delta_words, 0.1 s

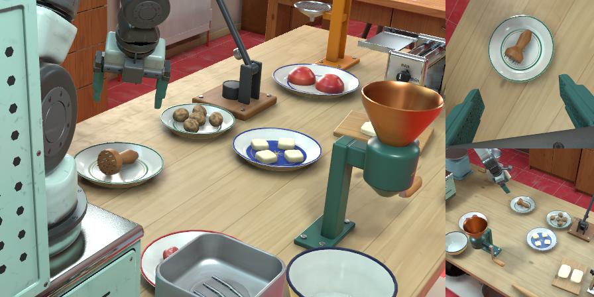R -135 485 1199, -15 89 42, 99 12 10, 94. Camera 692, 3 43 90, 100 -6 0

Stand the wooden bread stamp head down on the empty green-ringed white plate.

R left 13 down 17 away 27 tipaway 3 cw 8 tipright 2 close 11
